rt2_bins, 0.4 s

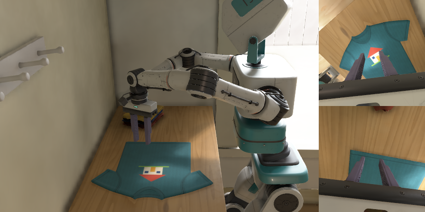R 577 -167 69, 0 0 -100, -100 -3 0, 45. L 520 175 218, -1 0 -100, 90 -44 0, 45. Base. Camera 329 1361 887, 9 -91 -40, -100 -8 -4

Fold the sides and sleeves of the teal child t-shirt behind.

0 131 129 117 128 128 126 166 149 143 86 128 128 172 166 128 128 128
